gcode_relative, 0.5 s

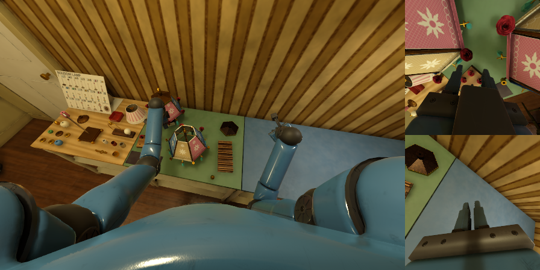R 489 -432 275, 60 -32 -74, 29 -77 57, 13. L 659 213 167, 20 6 -98, -90 -39 -21, 46. Base. Camera 99 -4 884, 54 -3 -84, -6 -100 0

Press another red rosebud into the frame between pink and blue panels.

T2 G91 G1 X-1.8 Y40.4 Z-14.7 A-4.8 B-3.7 C32.8 S46.2
